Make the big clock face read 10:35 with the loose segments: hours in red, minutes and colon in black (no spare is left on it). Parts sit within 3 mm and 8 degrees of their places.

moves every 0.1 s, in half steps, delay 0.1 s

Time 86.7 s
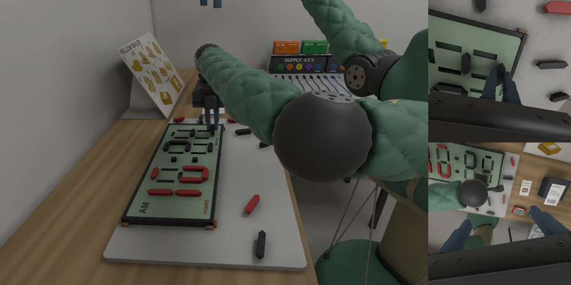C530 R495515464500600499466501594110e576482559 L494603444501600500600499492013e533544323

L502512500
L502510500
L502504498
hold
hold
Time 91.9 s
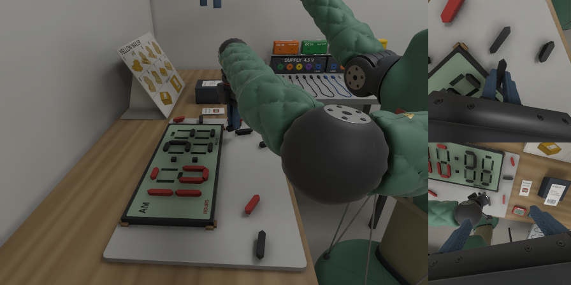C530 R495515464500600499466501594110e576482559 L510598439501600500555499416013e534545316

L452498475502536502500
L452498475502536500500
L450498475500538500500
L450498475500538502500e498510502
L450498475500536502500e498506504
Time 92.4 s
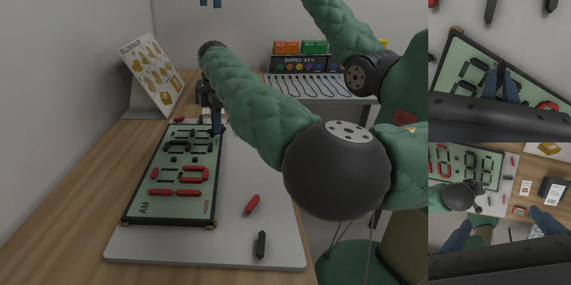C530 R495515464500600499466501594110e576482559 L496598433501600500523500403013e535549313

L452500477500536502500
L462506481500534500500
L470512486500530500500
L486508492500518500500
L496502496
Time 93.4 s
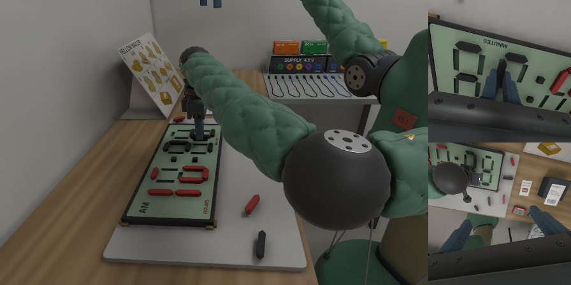C530 R495515464500600499466501594110e576482559 L485601428500600500492500400013e535551312

L502516498
L502518500
L502512500
L502510500
L502508498
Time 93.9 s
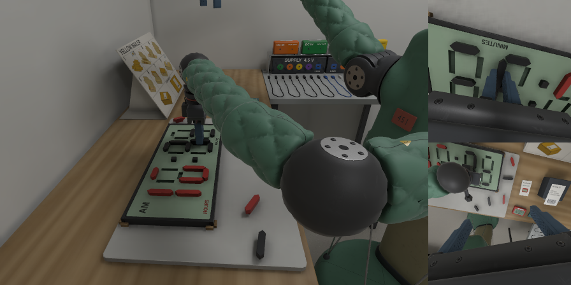C530 R495515464500600499466501594110e576482559 L485605428500600500492500400013e534554312

L502504498
hold
L504498500
hold
L502498500500500500511
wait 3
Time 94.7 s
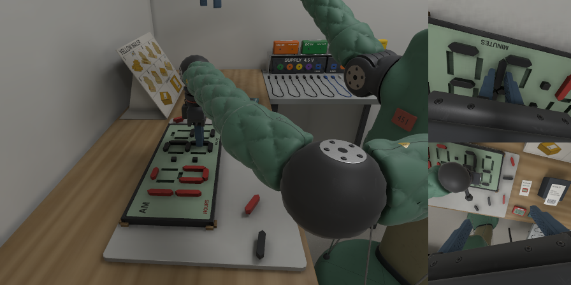C530 R495515464500600499466501594110e576482559 L485606428500600500492500400024e534555312

L504494498
L504482498
L508468498500498500500e500484506
L534464501500488500500
L564470501500476500500
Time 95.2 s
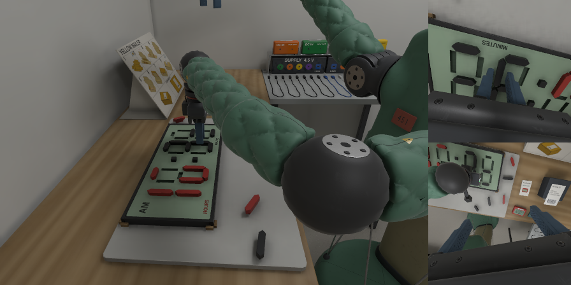C530 R495515464500600499466501594110e576482559 L486602428500600500494500400024e535553312

L590484501500468500500
L606492502500466500500e506492482
L612496502500466500500
L616496504500464500500
L616498504500464498500
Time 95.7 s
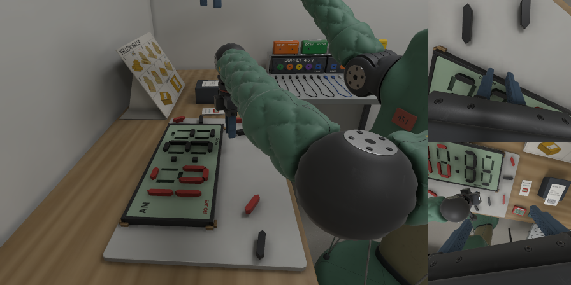C530 R495515464500600499466501594110e576482559 L511600429499600500523500403024e537549306

L612502504500464498500e502496496
L592514501500468498500e500502500
L572526501500472500500e498510502
L540522501500482500500e498510500
L516508500
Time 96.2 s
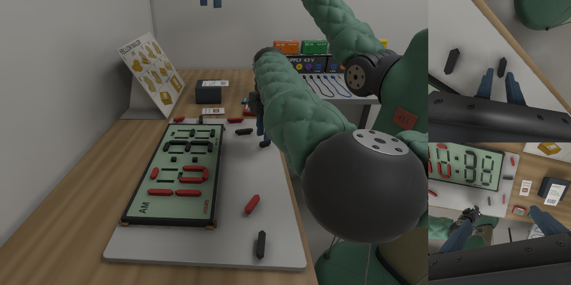C530 R495515464500600499466501594110e576482559 L534604430499600500550500413024e538547304

L504496498500500498500
L502496498
hold
L502500500
L502510500
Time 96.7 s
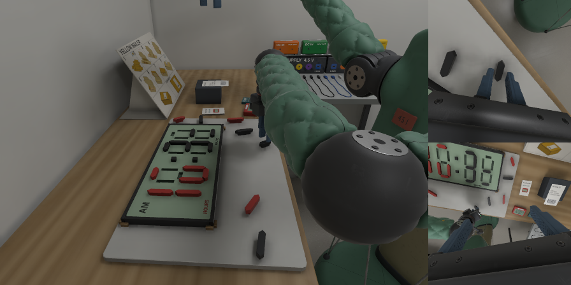C530 R495515464500600499466501594110e576482559 L535604430500600500551500414024e538548304

L502522498
L502520498
L502508498500500500476
L502502500
hold
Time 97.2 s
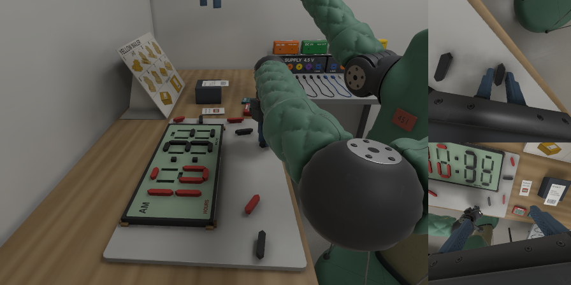C530 R495515464500600499466501594110e576482559 L535608430501600500551499414024e537550304

hold
hold
L502498498
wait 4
L502500498
hold
hold
L502480498
L498460500500496502500
L472448506500486502500
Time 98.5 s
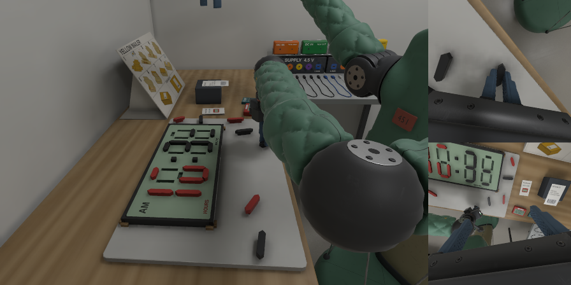C530 R495515464500600499466501594110e576482559 L535607430501600500551499414013e537550304

L442452513500474500500
L414468521500464500500
L398488522500462500500e489494536
L392496522500462500500
L392496522500462502500
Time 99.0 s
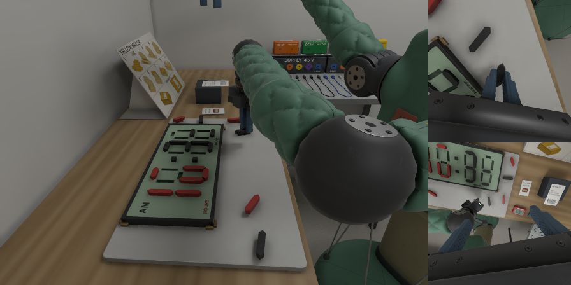C530 R495515464500600499466501594110e576482559 L517598434501600500570499429013e536545309

L390496524500460502500
L392498524500460502500e485504558
L394498524500462504500e487502560
L392498524500460504500e487506566
L392498524500460502500e487512574
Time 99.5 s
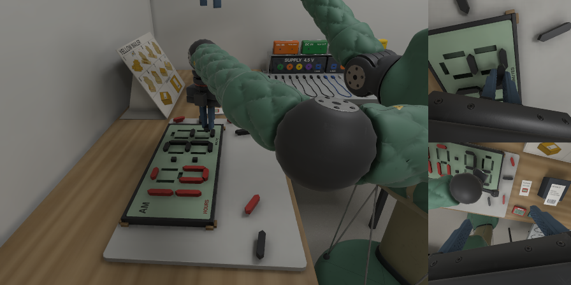C530 R495515464500600499466501594110e576482559 L488598440501600500590499457013e533544322

L394500522500462502500e487512582
L412508519500464502500e489516576
L434514513500468502500e493518560
L466508505500480502500
L490500502
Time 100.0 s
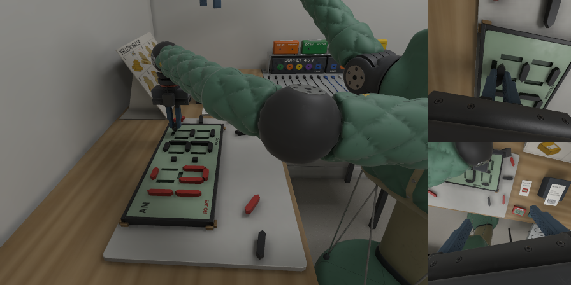C530 R495515464501600499466501594110e576482559 L463601446501600500599499490013e531546339

hold
hold
hold
hold
L502508498
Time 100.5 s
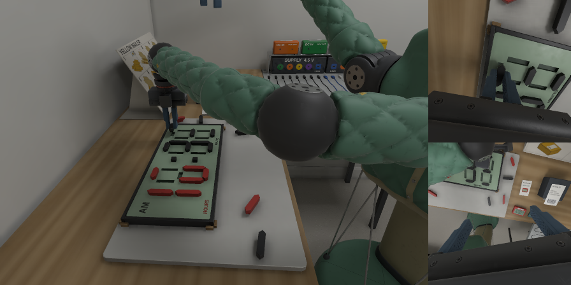C530 R495515464500600499466501594110e576482559 L461601446501600500600499493013e531546340

L502516498
L502518498
L504512500
L504510500
L502512500
